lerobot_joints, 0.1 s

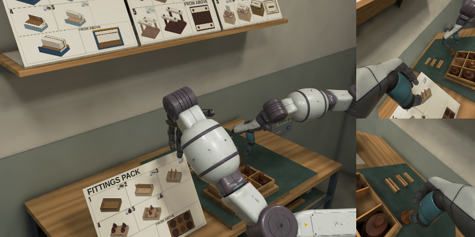R joints 140 14 -93 90 -110 69 -119, 812 187 121, 4 1 -100, 94 34 4, 27, tips 21 34 153, 30 81 155, 6 82 154. L joints 131 66 -49 67 91 -101 -26, 733 629 322, -1 0 -100, -87 50 1, 32, tips 22 -32 154, 30 -84 155, 6 -84 154. Torso joints 285. Base. Camera -192 1451 1026, 68 -60 -43, -65 -76 3
{"right_j1.pos": 140.1, "right_j2.pos": 14.1, "right_j3.pos": -93.0, "right_j4.pos": 89.7, "right_j5.pos": -110.0, "right_j6.pos": 69.4, "right_j7.pos": -118.5, "right_grip.pos": 22, "right_thumb_x.pos": 21.5, "right_thumb_y.pos": 34.5, "right_thumb_z.pos": 153.2, "right_index_x.pos": 29.9, "right_index_y.pos": 81.1, "right_index_z.pos": 154.6, "right_middle_x.pos": 5.6, "right_middle_y.pos": 82.0, "right_middle_z.pos": 154.3, "left_j1.pos": 131.0, "left_j2.pos": 65.8, "left_j3.pos": -48.7, "left_j4.pos": 66.8, "left_j5.pos": 91.2, "left_j6.pos": -100.6, "left_j7.pos": -26.0, "left_grip.pos": 27, "left_thumb_x.pos": 21.5, "left_thumb_y.pos": -31.7, "left_thumb_z.pos": 153.7, "left_index_x.pos": 29.6, "left_index_y.pos": -84.0, "left_index_z.pos": 154.7, "left_middle_x.pos": 5.9, "left_middle_y.pos": -84.2, "left_middle_z.pos": 153.9, "t1.pos": 285.1, "forward.pos": 0.0, "left.pos": 0.0, "turn_left.pos": 0.0}

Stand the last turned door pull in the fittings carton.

{"right_j1.pos": 139.7, "right_j2.pos": 14.2, "right_j3.pos": -93.3, "right_j4.pos": 89.9, "right_j5.pos": -110.5, "right_j6.pos": 69.1, "right_j7.pos": -118.3, "right_grip.pos": 19, "right_thumb_x.pos": 21.5, "right_thumb_y.pos": 37.5, "right_thumb_z.pos": 153.2, "right_index_x.pos": 29.9, "right_index_y.pos": 77.1, "right_index_z.pos": 154.6, "right_middle_x.pos": 5.6, "right_middle_y.pos": 79.0, "right_middle_z.pos": 154.3, "left_j1.pos": 131.0, "left_j2.pos": 65.8, "left_j3.pos": -48.7, "left_j4.pos": 66.8, "left_j5.pos": 91.2, "left_j6.pos": -100.6, "left_j7.pos": -26.0, "left_grip.pos": 27, "left_thumb_x.pos": 21.7, "left_thumb_y.pos": -31.7, "left_thumb_z.pos": 153.8, "left_index_x.pos": 29.6, "left_index_y.pos": -83.8, "left_index_z.pos": 154.6, "left_middle_x.pos": 5.9, "left_middle_y.pos": -84.2, "left_middle_z.pos": 153.9, "t1.pos": 285.1, "forward.pos": 0.1, "left.pos": 0.0, "turn_left.pos": 0.0}
